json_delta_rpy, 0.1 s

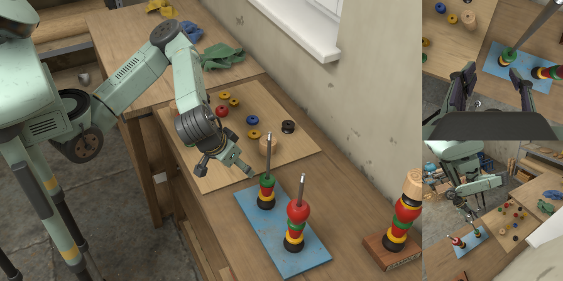R 575 -243 181, 49 12 -86, 26 -97 1, 68. Base. Camera 217 -881 953, 30 67 -68, 89 -46 -6

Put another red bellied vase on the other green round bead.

{"arm": {"position": {"x": -1.6, "y": 23.3, "z": -3.2}, "rotation": {"roll": 0.0, "pitch": 0.0, "yaw": 2.4}}}
